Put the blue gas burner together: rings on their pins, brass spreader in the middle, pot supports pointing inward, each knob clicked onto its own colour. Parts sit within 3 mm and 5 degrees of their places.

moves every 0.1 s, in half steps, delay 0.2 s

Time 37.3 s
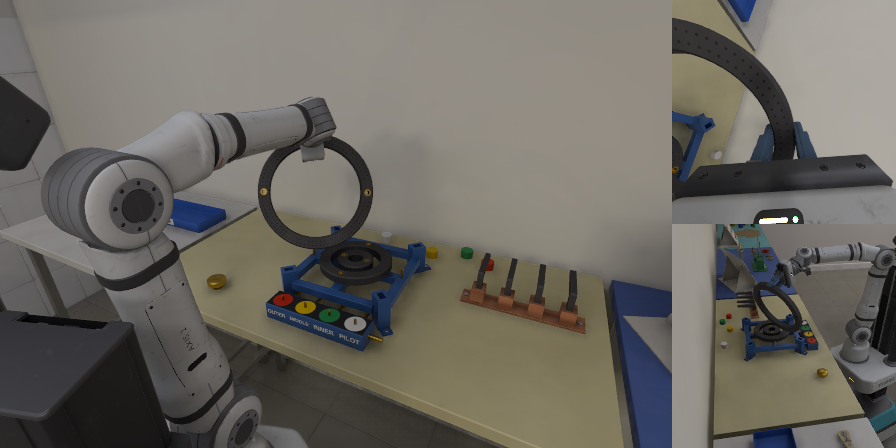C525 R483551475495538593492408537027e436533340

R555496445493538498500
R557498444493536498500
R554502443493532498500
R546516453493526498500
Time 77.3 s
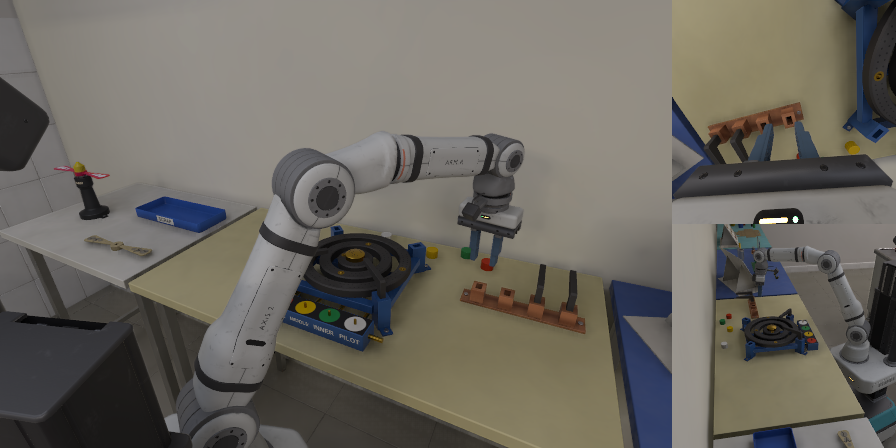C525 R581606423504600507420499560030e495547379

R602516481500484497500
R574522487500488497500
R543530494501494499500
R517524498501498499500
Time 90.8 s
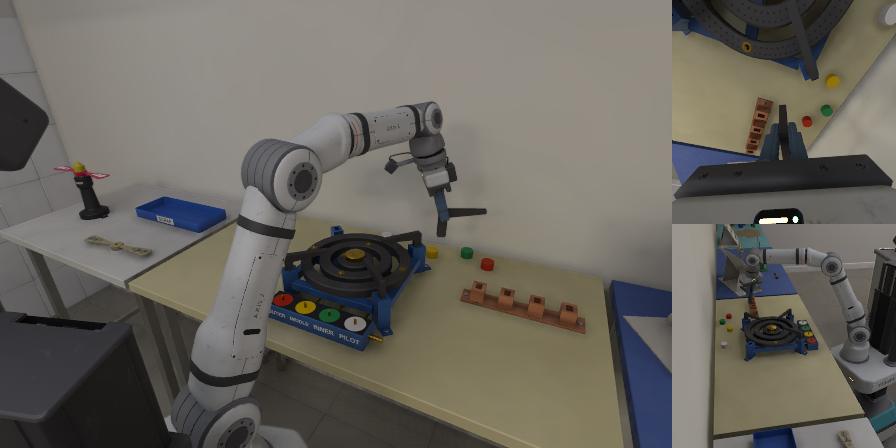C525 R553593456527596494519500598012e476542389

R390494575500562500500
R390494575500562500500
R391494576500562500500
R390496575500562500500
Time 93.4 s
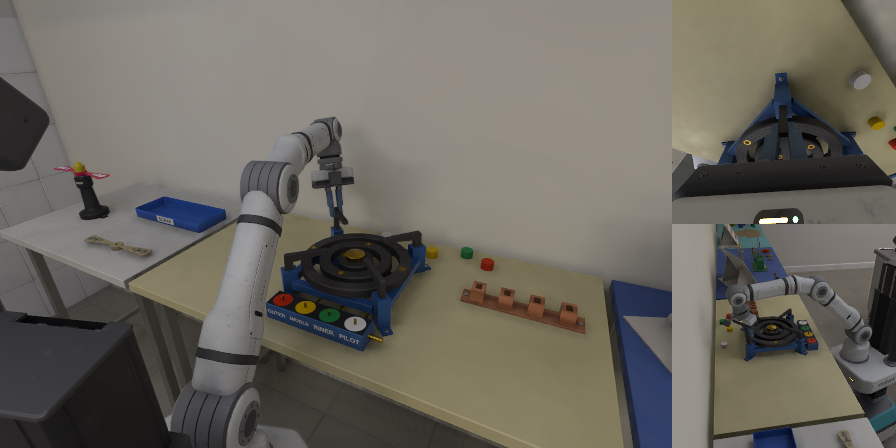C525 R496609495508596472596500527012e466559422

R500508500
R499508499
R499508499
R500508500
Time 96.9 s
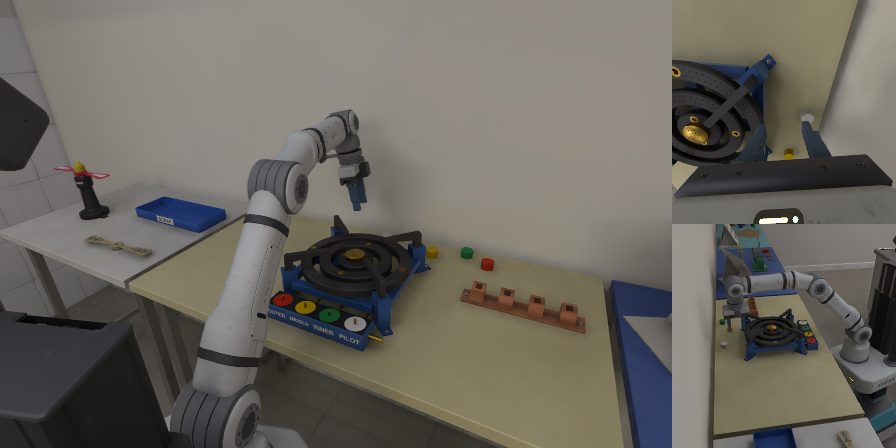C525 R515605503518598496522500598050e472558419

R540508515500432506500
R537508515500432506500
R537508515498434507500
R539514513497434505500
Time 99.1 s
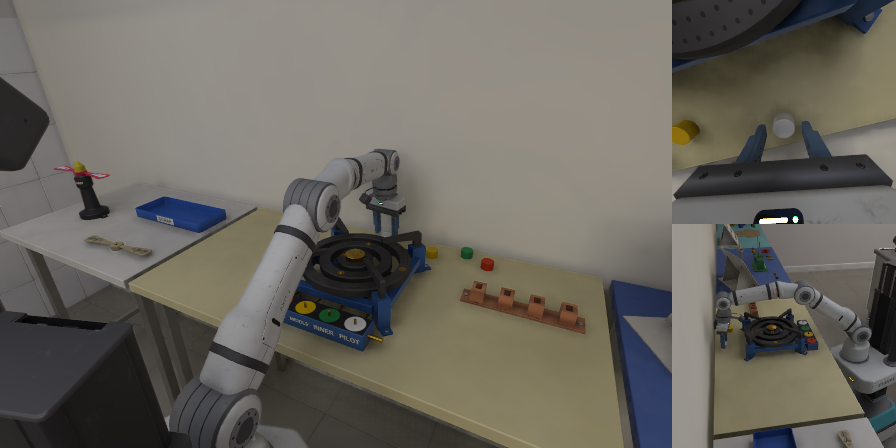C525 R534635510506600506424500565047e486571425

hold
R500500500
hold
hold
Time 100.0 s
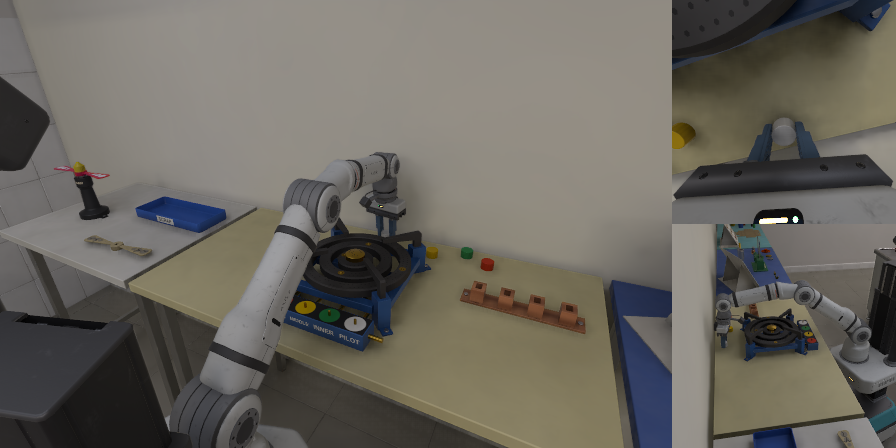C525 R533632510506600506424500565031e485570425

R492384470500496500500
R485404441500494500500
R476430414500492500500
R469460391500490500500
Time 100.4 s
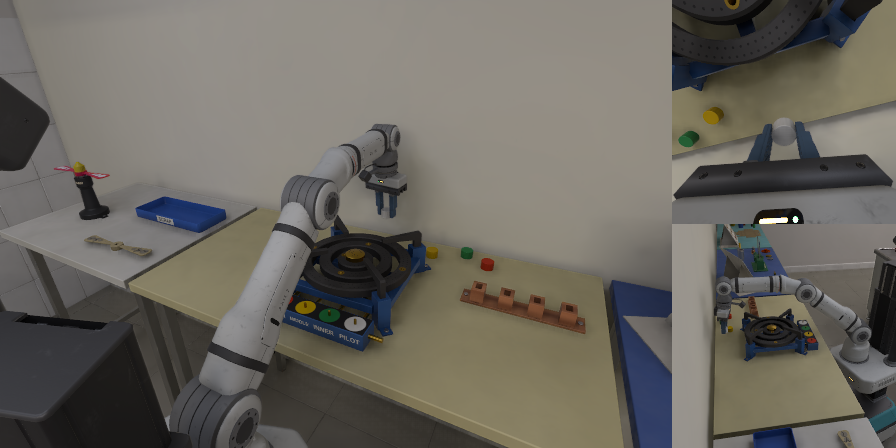C525 R532609505506600507423500564031e483563419

R465484381500488500500
R464496376499488501500
R464498376499488501500
R466498378499488501500
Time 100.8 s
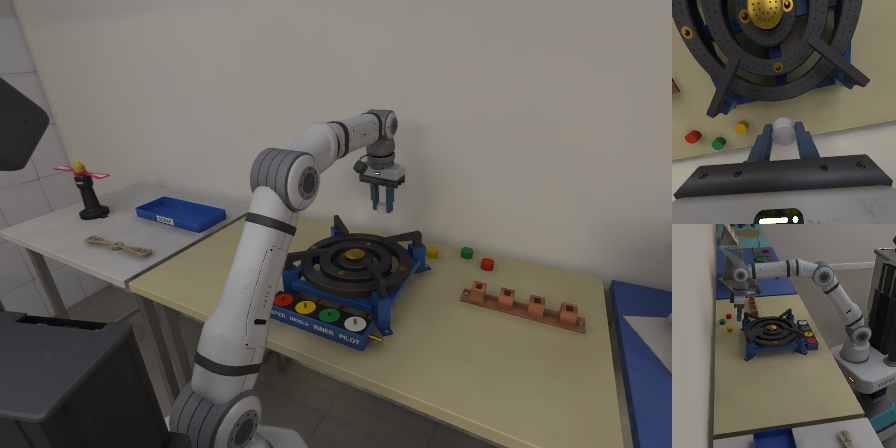C525 R525602478505600508417500556031e472543395

R466496378499488501500
R466496378497488500500
R464496376497488500500
R466496375499488501500
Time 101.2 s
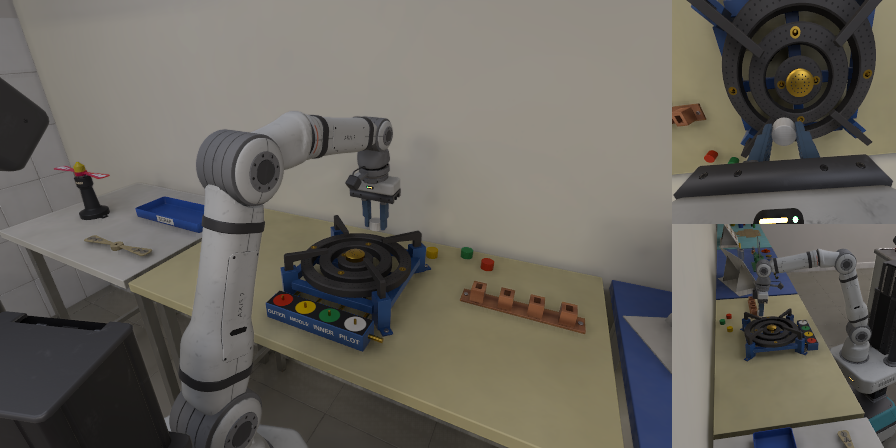C525 R518602455504600508413500550031e460534373

R467496376500488500500
R467496376500488500500
R466500378497488500500
R469522388497490500500
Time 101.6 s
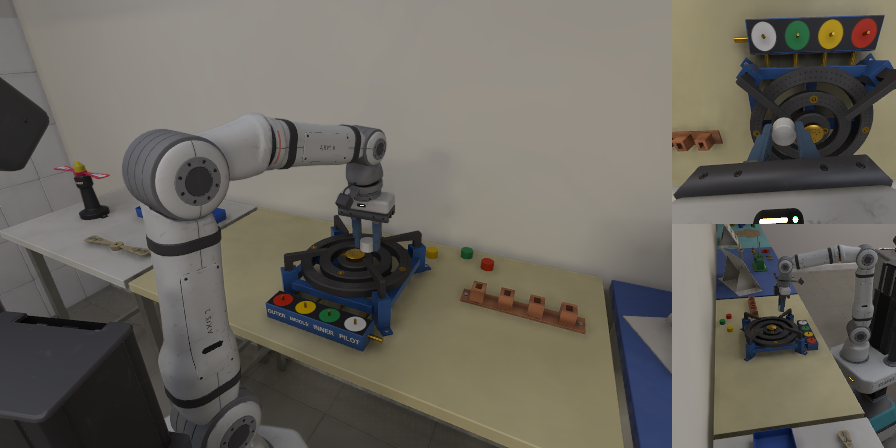C525 R510601425504599509409500540031e444531354

R474546402499490501500
R482570432
R491580465
R498570489497498500500
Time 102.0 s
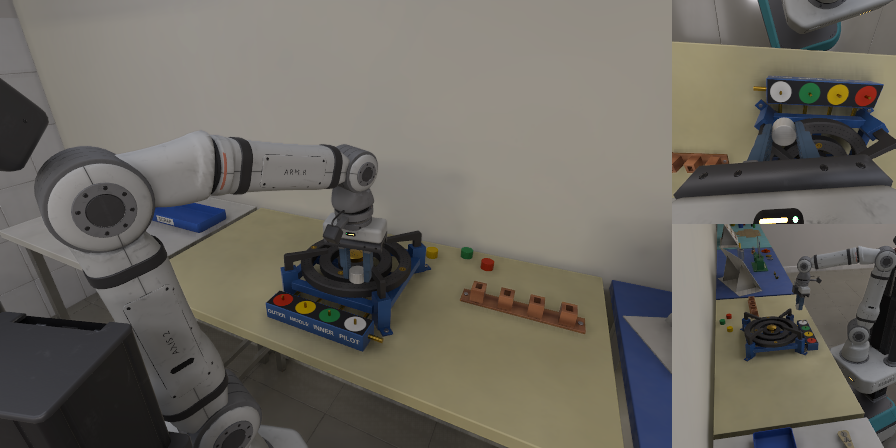C525 R505608406503600509406500534031e431533344

R500548497
R500524500
R500508500
hold
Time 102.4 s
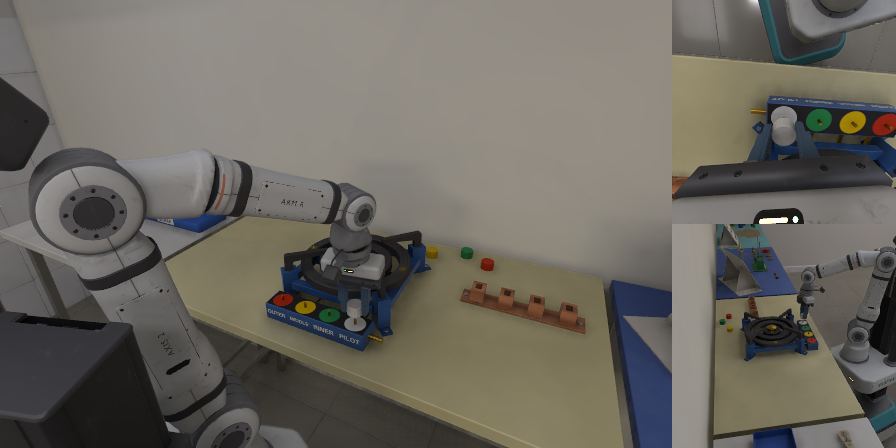C525 R504621403503600508406500533031e432533346

hold
hold
R500502500
R500506500
R500510500501500499500
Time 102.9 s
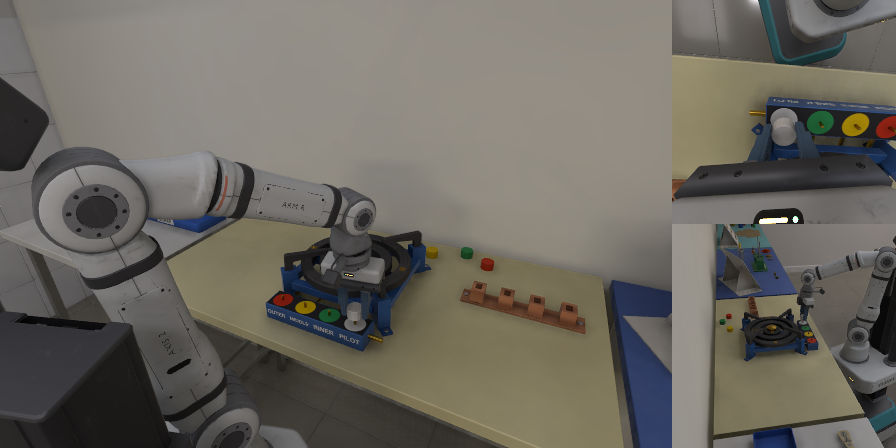C525 R504622403503600508406500533031e432533346

R500510500
R500510500
R500512500
R500512500
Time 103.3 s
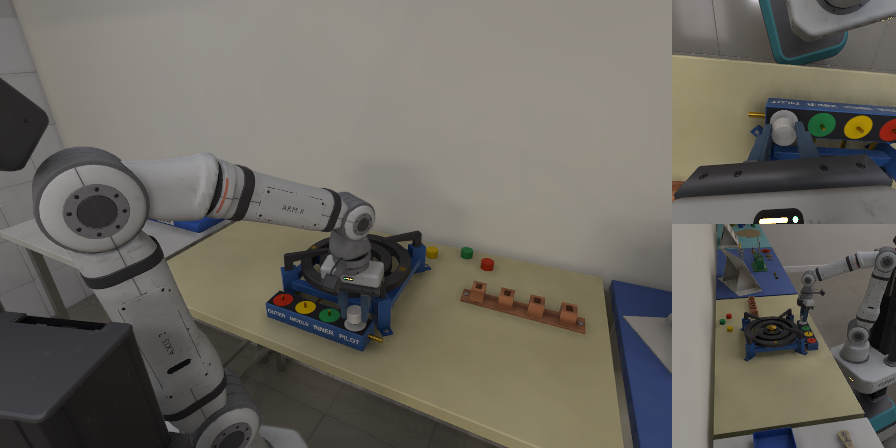C525 R504624403504600509406500533031e433533346

R500510500
R500510500
hold
hold
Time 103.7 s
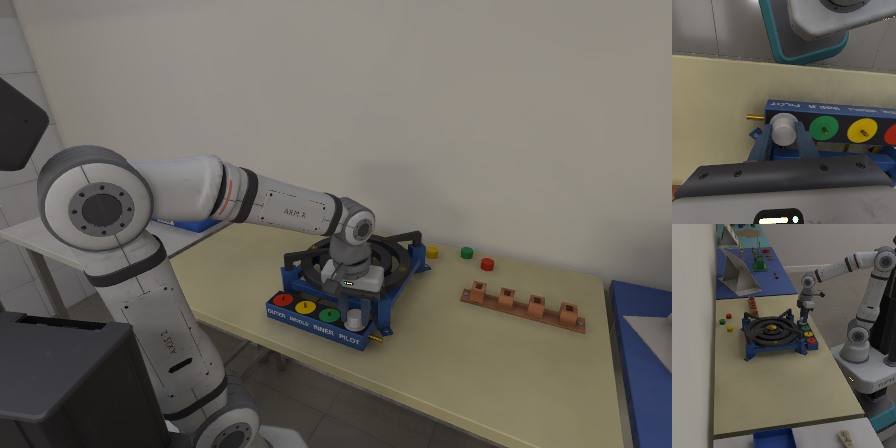C525 R504626403504600509406500533031e434533347

R500502500
R500506500
R500512500
R500518500
R500524500
R500526500
hold
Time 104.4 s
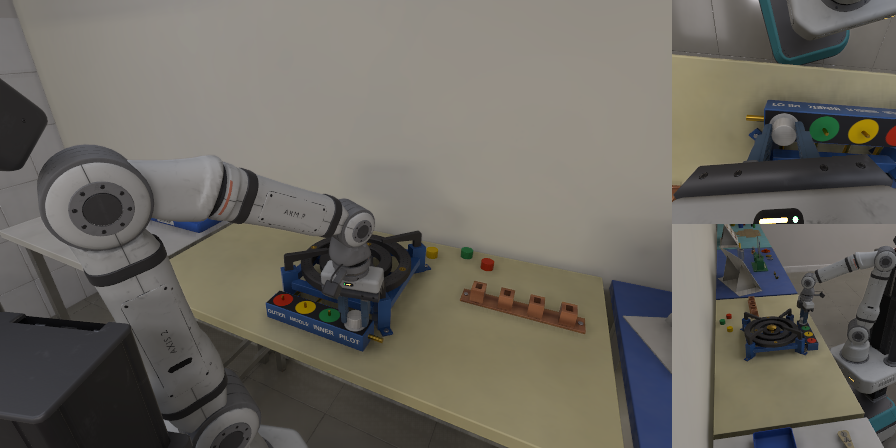C525 R504626403504600509406501533031e434532347

R500518500
R500510500
R500506500
R500504500
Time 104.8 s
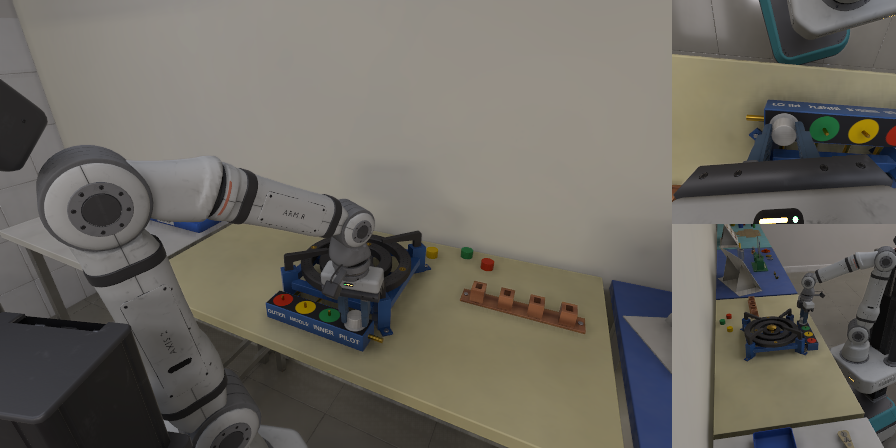C525 R504626403504600509406501533031e434533347

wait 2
R500510500
R499516499
R499520499
R500524500
R500526500
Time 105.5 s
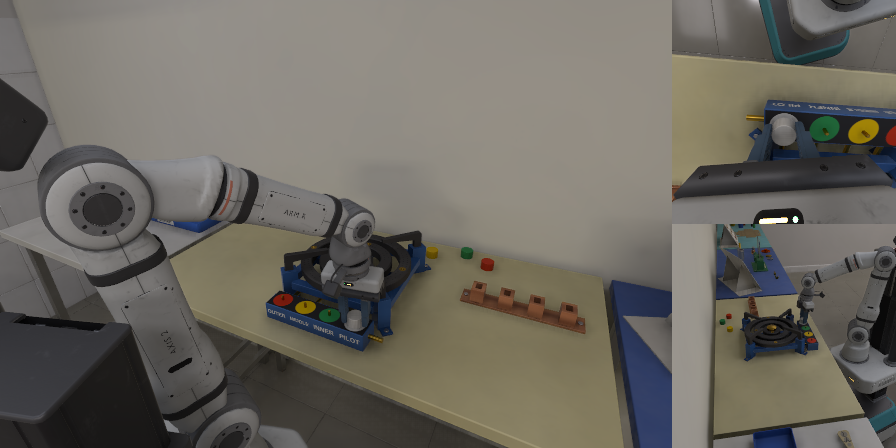C525 R504626403504599509406501533031e434532347

R500528500
hold
hold
R501518499
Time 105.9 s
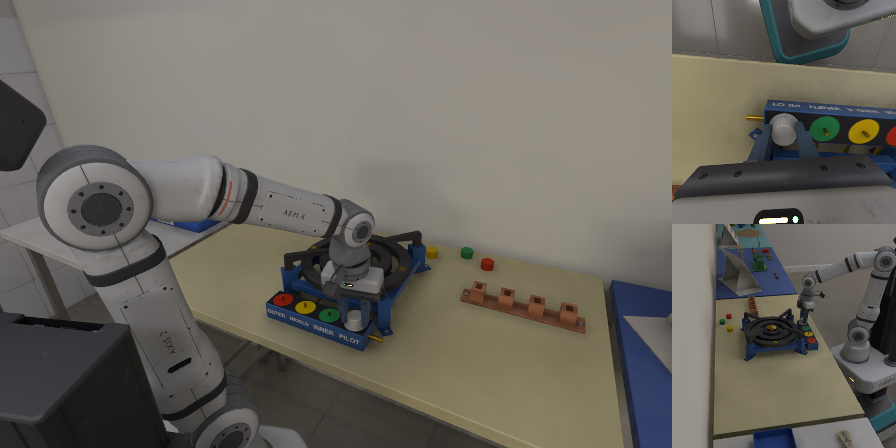C525 R504627403504600509406501533031e434532347

R500510497
R500502497
R500498497
hold
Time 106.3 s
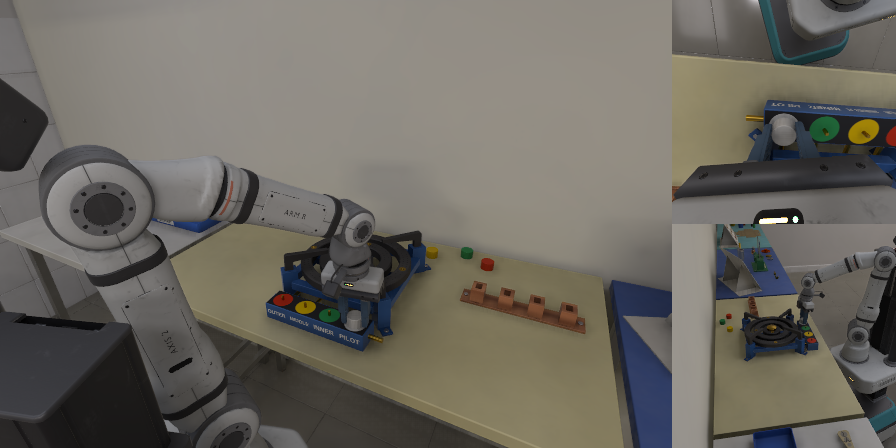C525 R504627403503600509406500533031e434533347

hold
R500500500
hold
hold
hold
R500500500500500500511
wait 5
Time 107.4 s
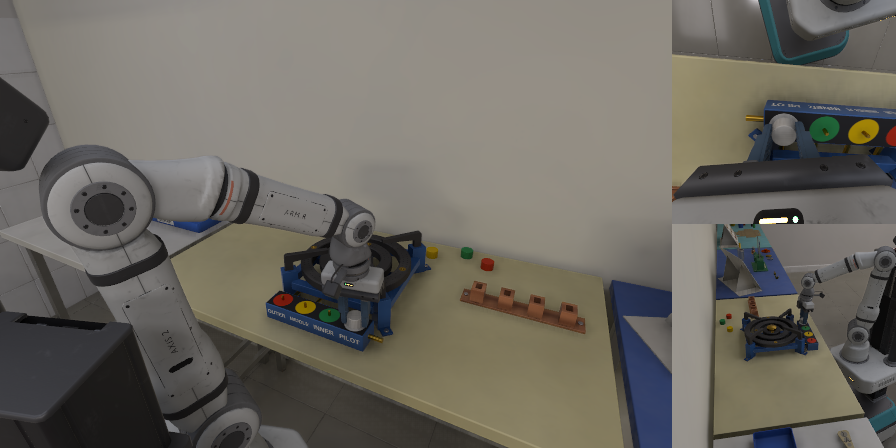C525 R504627403503600509406500533031e434533347

R500498500
R500486500
R501470499
R503440500
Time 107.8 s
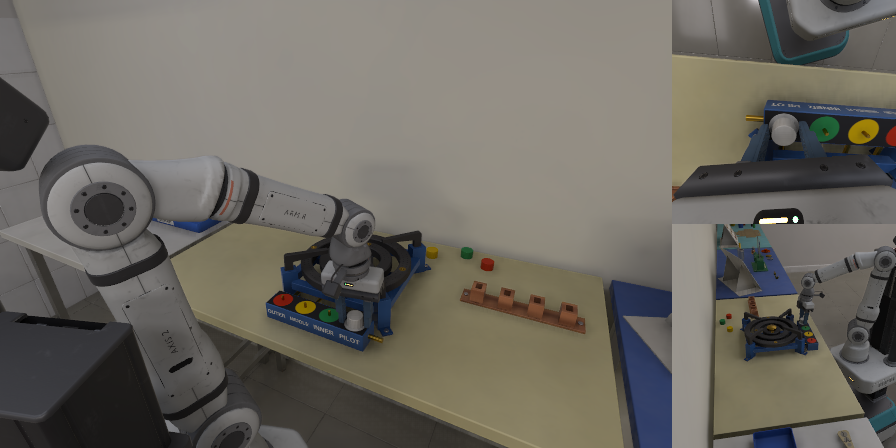C525 R504626403503600509406500533042e433533346

R505412506500502500508
R522400521500504500500
R543404542503506500500
R569440565504508499500
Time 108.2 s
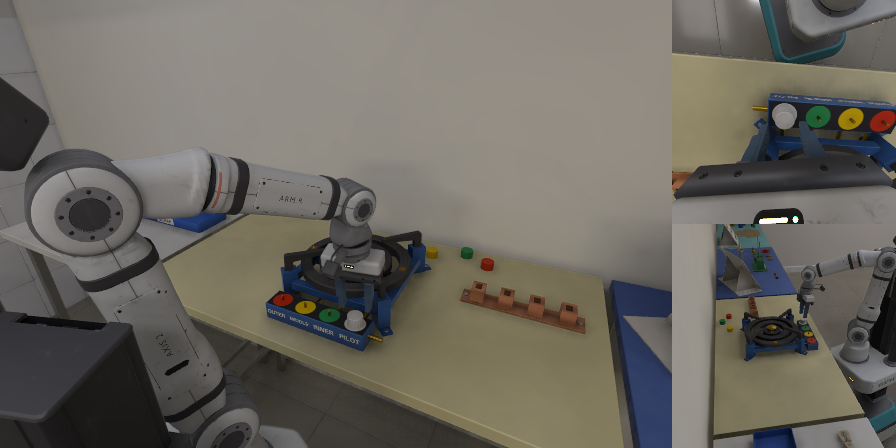C525 R505611404504600509406501534042e431533345

R588484583504510499500
R597512593504512499500
R598518595506512497500
R597516593507512496500
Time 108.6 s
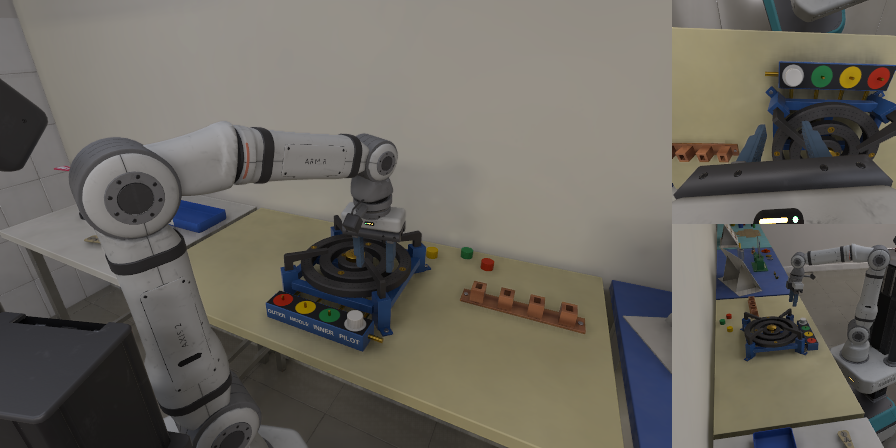C525 R521601419505599511408500540050e448531357

R597518593507512496500
R598518595506514495500
R600518593504514496500
R598518592506512497500
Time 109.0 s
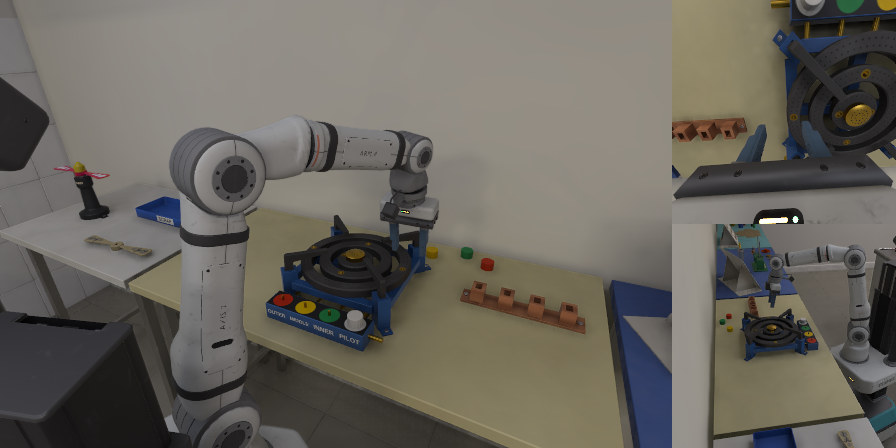C525 R541604438508599515412500548050e468535373

R597518593507512496500
R597518593506512495500
R598518595506512495500
R598522592506512495500
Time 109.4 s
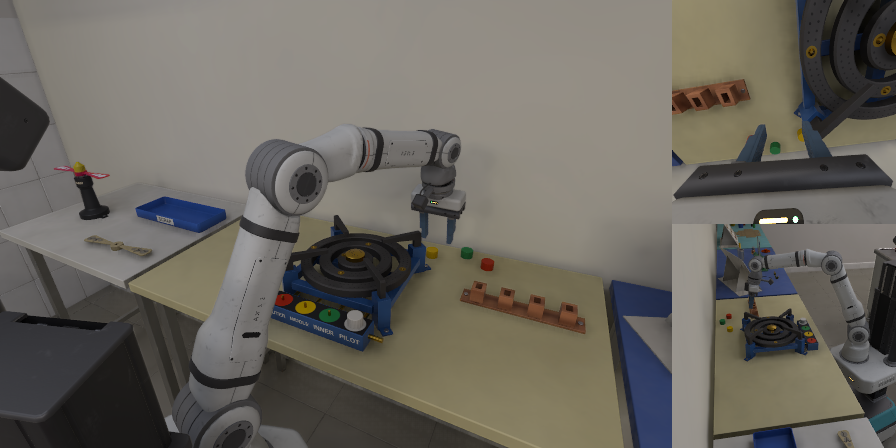C525 R564608461512598517418500557050e487547390

R596528589506512495500
R578550572504510496500
R553572550503508497500
R528568526
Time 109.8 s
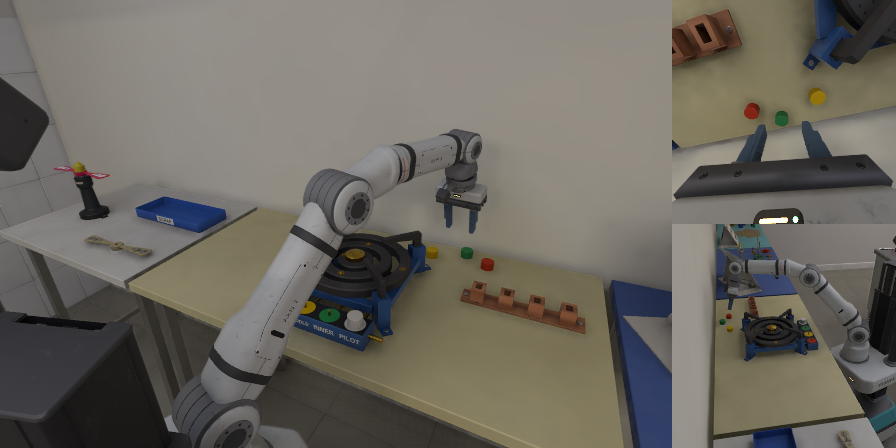C525 R583615479516597519423500564050e505567406

R512554511
R503532503
hold
R500502500
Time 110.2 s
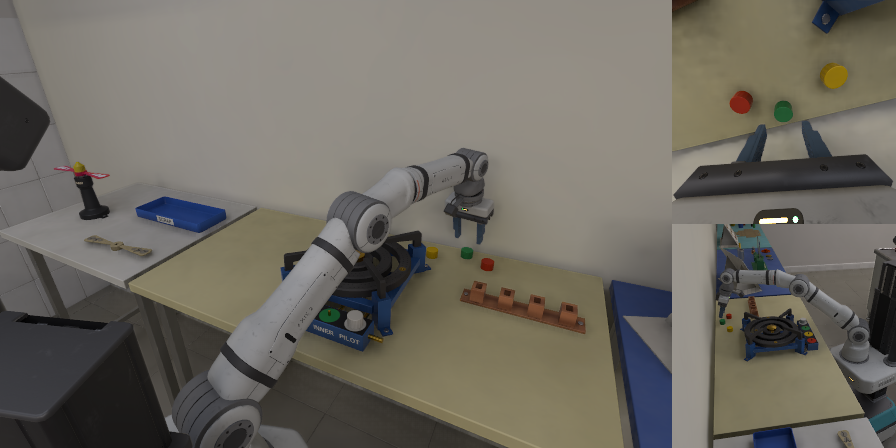C525 R587626482517597519424500565050e508573409

hold
hold
hold
R500508500
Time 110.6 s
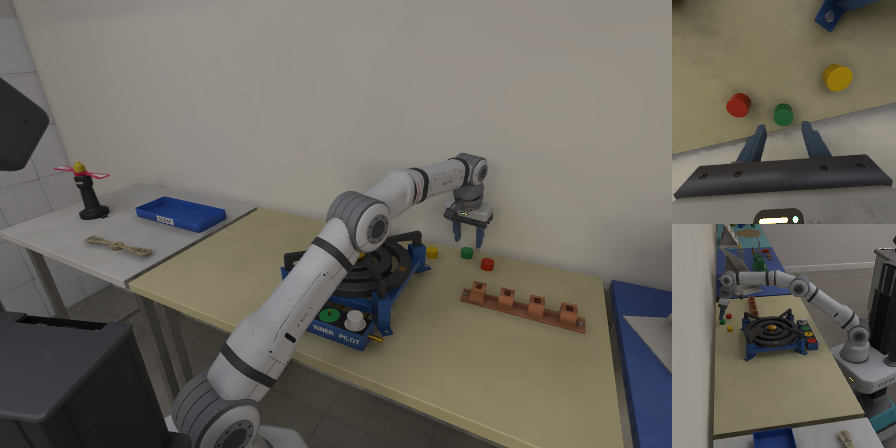C525 R587627482517597520424500565050e508573409

R500520500
R500534500
R500540500500500500469
R500536500
R500524500
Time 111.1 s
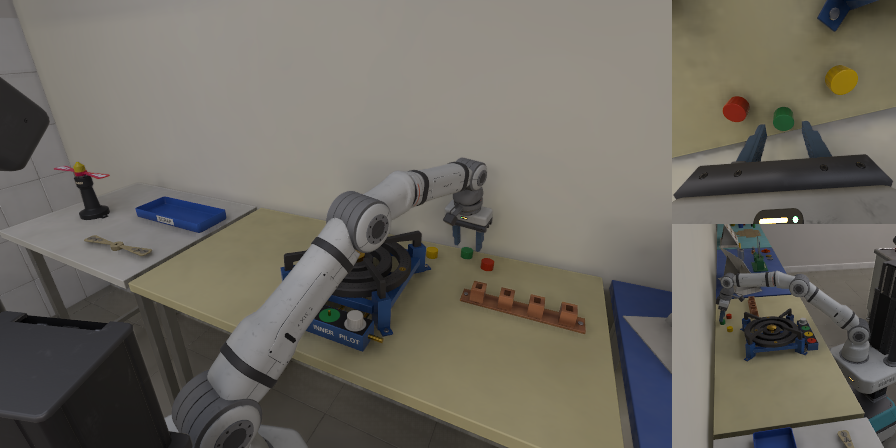C525 R587632482517597520424500565050e508573409

R500510500
hold
hold
R500486500
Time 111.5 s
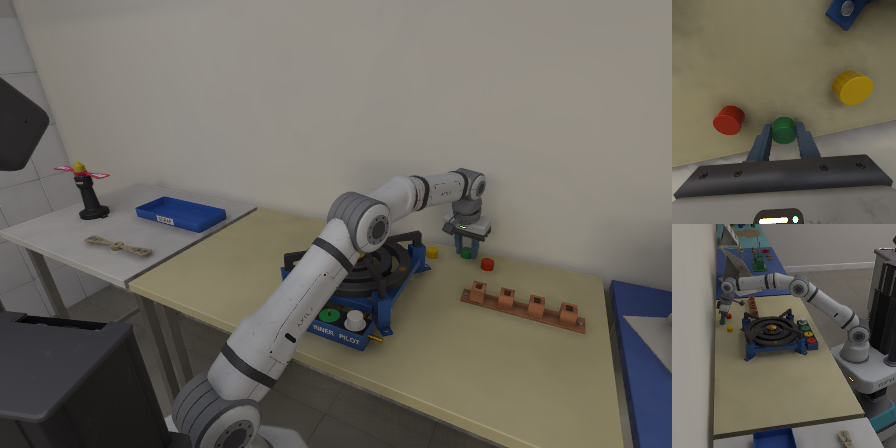C525 R587636482517597520424500565032e508573409

R499468499
R495438494500498500500
R488412489500494500500
R470398479500488500500
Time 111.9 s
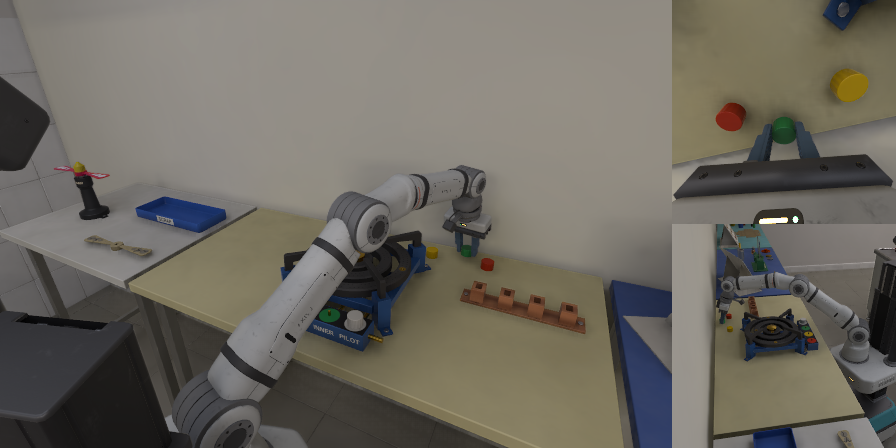C525 R586632482517597519424500565031e507572409

R452400465500480500500
R429414448501470501500
R414438437501464501500
R405462430500460500500
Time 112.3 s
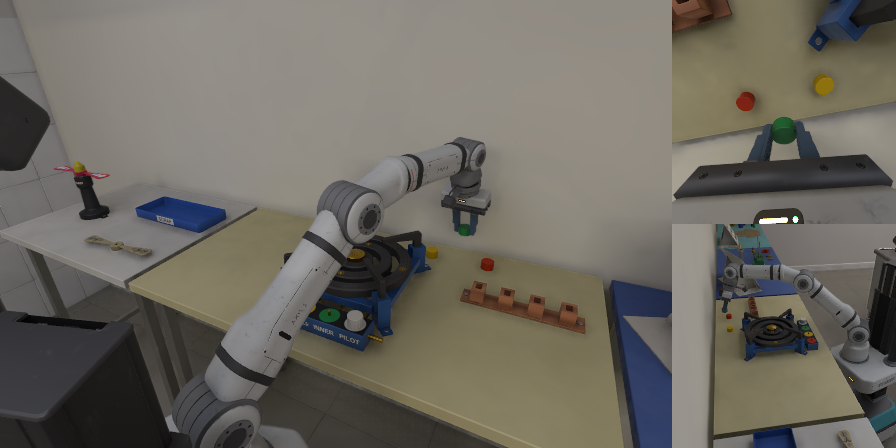C525 R579611477515596522417500556031e499559401

R399480427499458501500
R398490425499458501500
R398492425499456501500
R398492425499456501500
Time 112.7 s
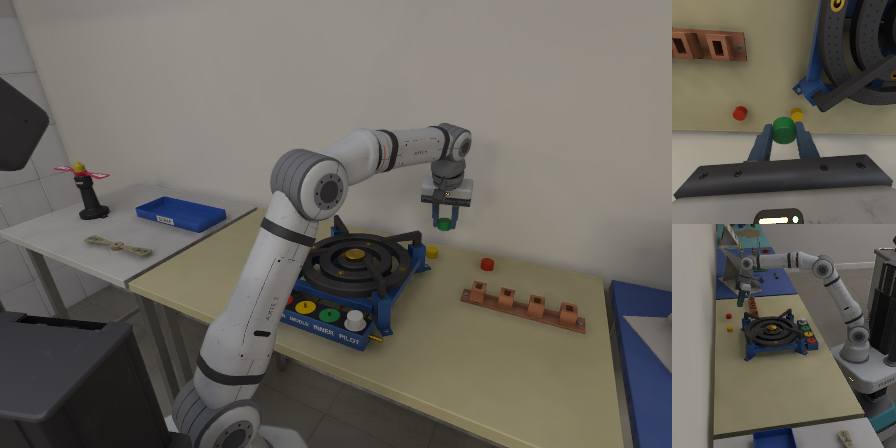C525 R558604461508596525404500529031e481542384

R398494425499456501500
R397494424499456501500
R397494424499456501500
R398492425499458501500
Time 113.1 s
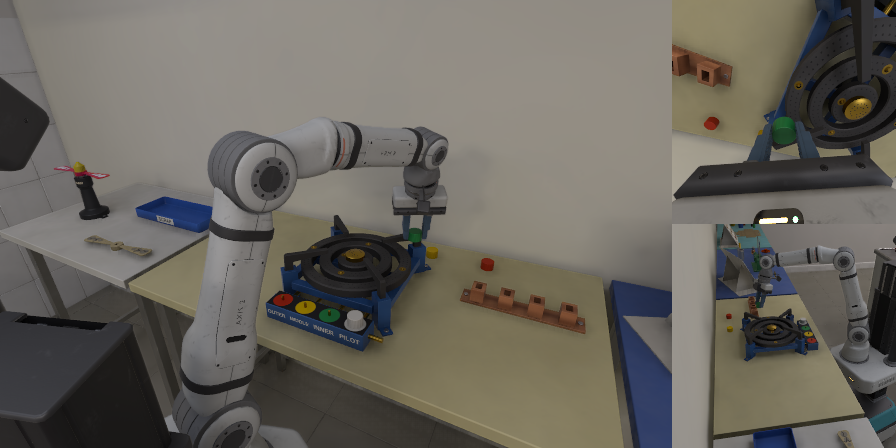C525 R536603445500596526400501497031e463534369

R398494425499458501500
R398498425500456503500
R399504427501456501500
R403522428499458501500
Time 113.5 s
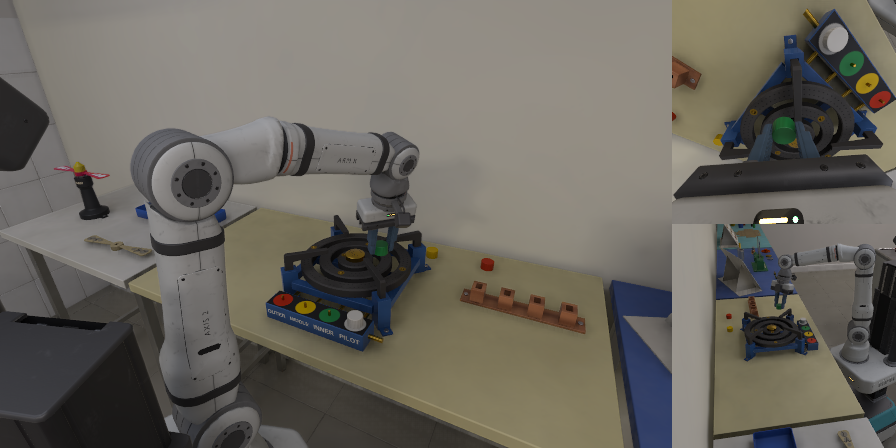C525 R511602426490596525408500462031e445531355

R410542433499462501500
R435562451499472501500
R459572469499482501500
R481564488
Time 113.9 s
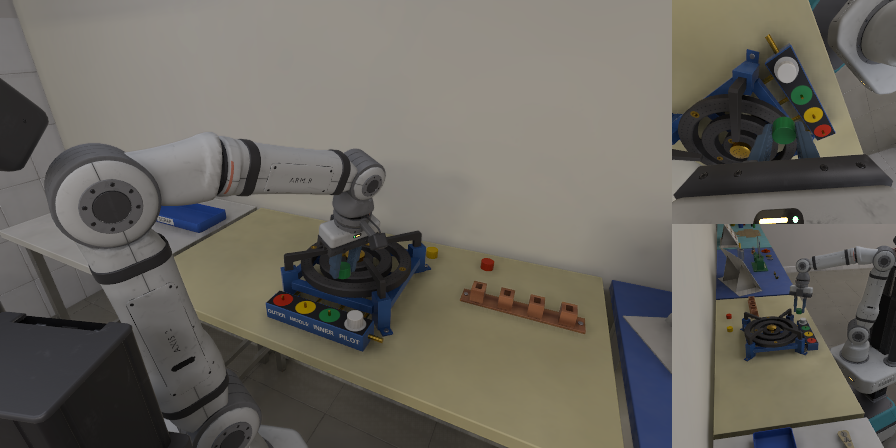C525 R494608414484596521420500440031e432533345

R493546495500496500500
R500524500
hold
R500500500
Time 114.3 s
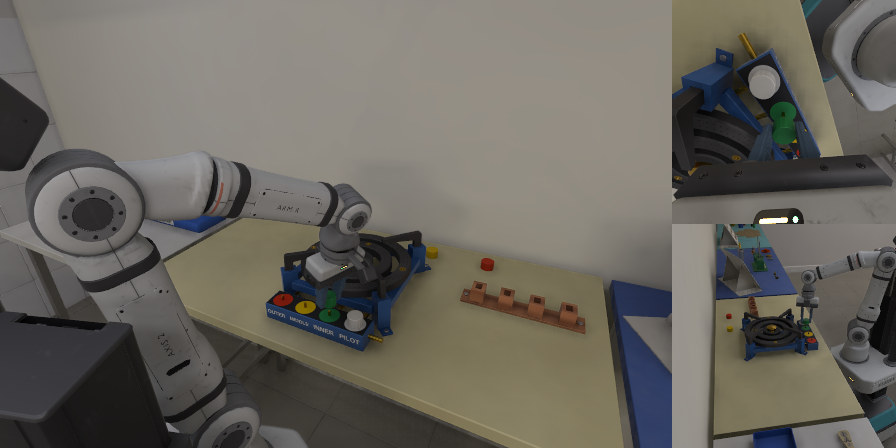C525 R490621411482596520424500435031e432533345

hold
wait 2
R500504500
R500510500
R501512499500502497500
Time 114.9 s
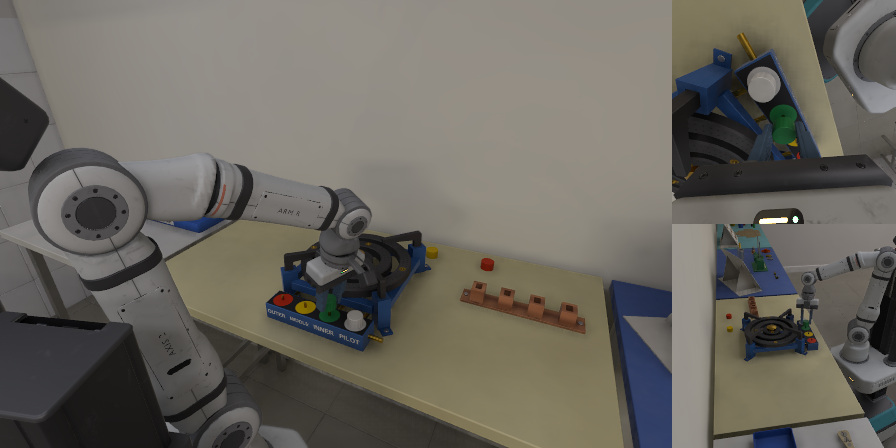C525 R491621411483596520424500435031e432533345

R501510499
R499510499500500500500
R500512500
R500512500
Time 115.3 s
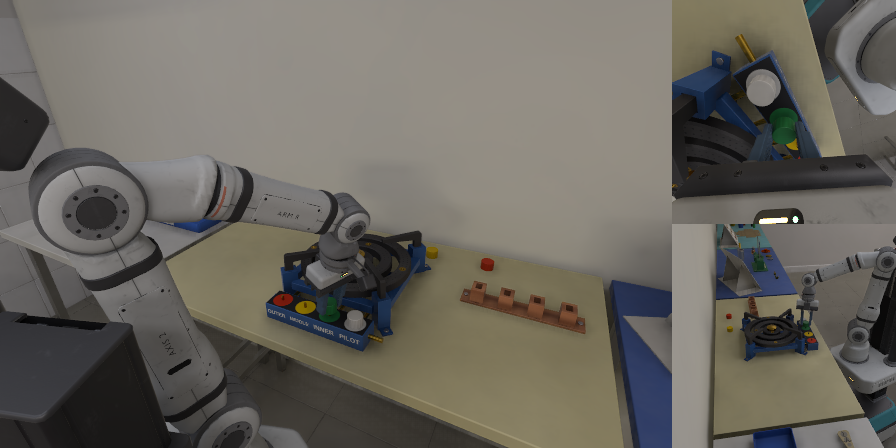C525 R491623411484597520423501436031e433533345

R500510500
R500508500
hold
hold
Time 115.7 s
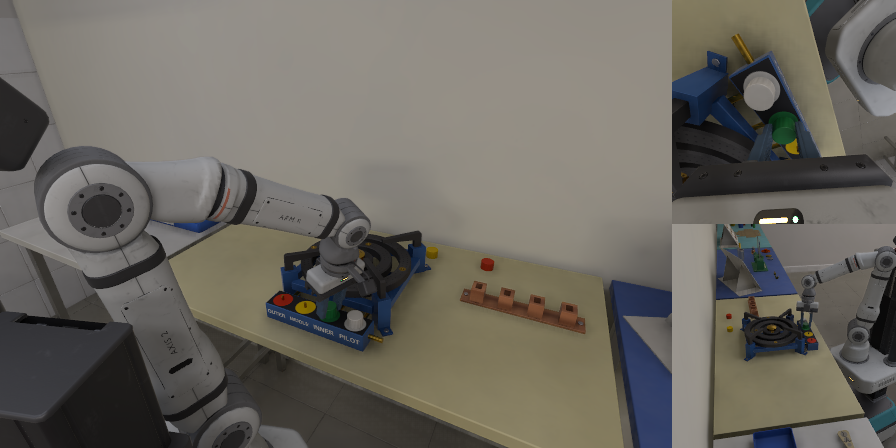C525 R491626411483597520424500435031e434533346

R499506501
R499512501
R499520501
R497528503
R497530503
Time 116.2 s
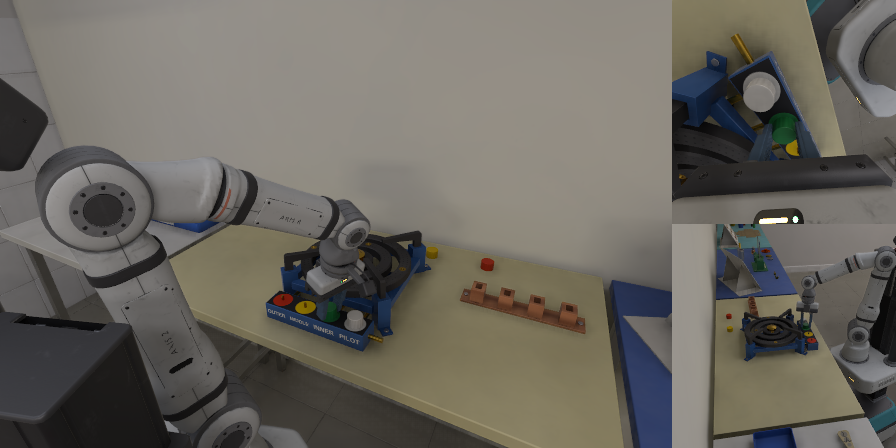C525 R491626411484597520424501435031e434532346

hold
R499520501
R497508500
R499502499
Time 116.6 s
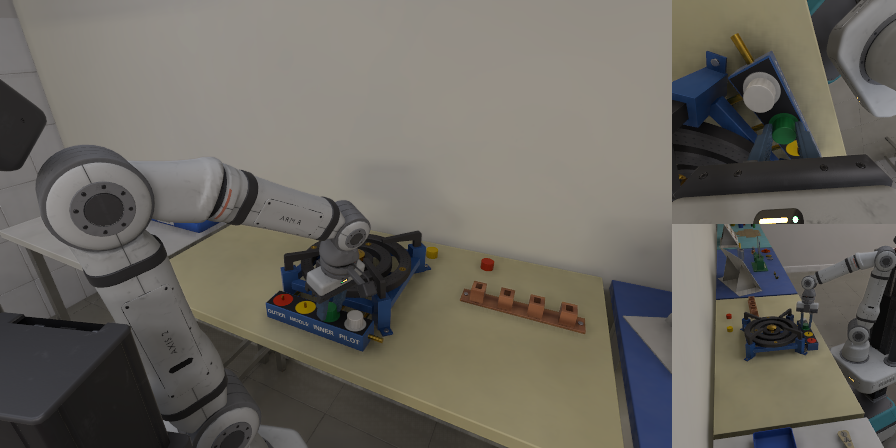C525 R491626411484596520424501435031e434533346

R499498499
R500496500
hold
hold
R500500500
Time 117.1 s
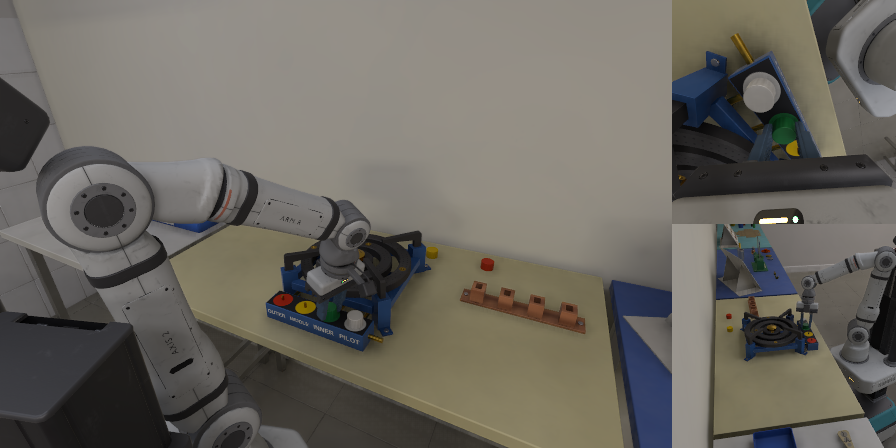C525 R491626411484597520424500435031e434533346

hold
hold
hold
R500500500500500500511
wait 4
